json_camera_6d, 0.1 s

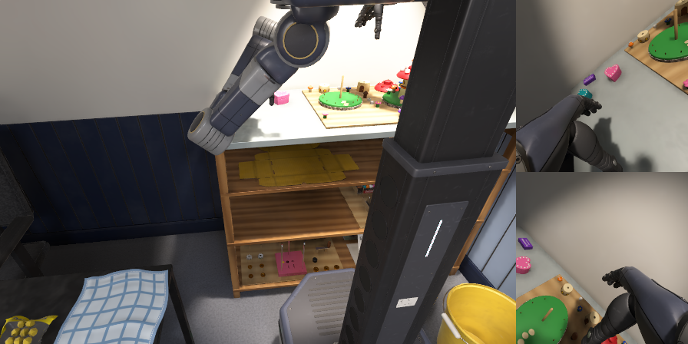R 391 -508 1044, -8 71 70, -34 -68 65, 96, tips 15 -12 123, 21 106 124, 4 106 125, -13 107 122, -28 104 102. L 36 -253 970, 4 83 55, 11 55 -83, 96, tips 15 12 123, 21 -106 124, 4 -106 125, -13 -107 122, -28 -104 102. Base. Camera 1303, -3 -83 -55
{"right": {"position": [0.391, -0.508, 1.044], "rotation": [-0.937, 0.191, -0.292, -0.341, -0.682, 0.647], "gripper": 0.096, "thumb": [0.015, -0.012, 0.123], "index": [0.021, 0.106, 0.124], "middle": [0.004, 0.106, 0.125], "ring": [-0.013, 0.107, 0.122], "little": [-0.028, 0.104, 0.102]}, "left": {"position": [0.036, -0.253, 0.970], "rotation": [0.993, -0.093, 0.076, 0.114, 0.545, -0.831], "gripper": 0.096, "thumb": [0.015, 0.012, 0.123], "index": [0.021, -0.106, 0.124], "middle": [0.004, -0.106, 0.125], "ring": [-0.013, -0.107, 0.122], "little": [-0.028, -0.104, 0.102]}, "base": [0.000, 0.000, 0.000]}

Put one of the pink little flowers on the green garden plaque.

{"right": {"position": [0.417, -0.488, 1.044], "rotation": [-0.944, 0.196, -0.266, -0.330, -0.614, 0.717], "gripper": 0.096, "thumb": [0.015, -0.012, 0.123], "index": [0.021, 0.106, 0.124], "middle": [0.004, 0.106, 0.125], "ring": [-0.013, 0.107, 0.122], "little": [-0.028, 0.104, 0.102]}, "left": {"position": [0.036, -0.253, 0.971], "rotation": [0.993, -0.092, 0.076, 0.114, 0.546, -0.830], "gripper": 0.096, "thumb": [0.015, 0.012, 0.123], "index": [0.021, -0.106, 0.124], "middle": [0.004, -0.106, 0.125], "ring": [-0.013, -0.107, 0.122], "little": [-0.028, -0.104, 0.102]}, "base": [0.000, 0.000, 0.000]}
